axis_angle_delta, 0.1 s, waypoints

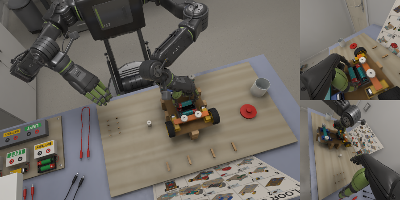R 491 -139 1060, 0 0 -100, 71 70 0, 96, tips 15 -12 123, 21 106 124, 4 106 125, -13 107 122, -28 104 102. L 595 179 965, 23 0 -97, -1 -100 0, 40, tips 15 -10 124, 15 -85 125, 7 -45 63, -10 -43 56, -22 -41 51. Base. Camera 930 26 1712, -46 2 -89, 26 96 -11

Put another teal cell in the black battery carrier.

right position: 0.0 0.0 0.1; rotation: -0.96 -0.28 -0.01 0.3; thumb: 0.0 0.0 0.0; index: 0.0 0.0 0.0; middle: 0.0 0.0 0.0; little: 0.0 0.0 0.0
left position: 0.1 0.0 -0.3; rotation: -0.34 -0.24 0.91 0.4; gripper: 2.4; thumb: 0.1 -1.9 -0.2; index: 0.1 1.8 -0.2; middle: 0.0 0.1 0.0; ring: 0.0 0.0 0.0; little: 0.1 0.1 0.0
base: 0.0 0.0 0.0
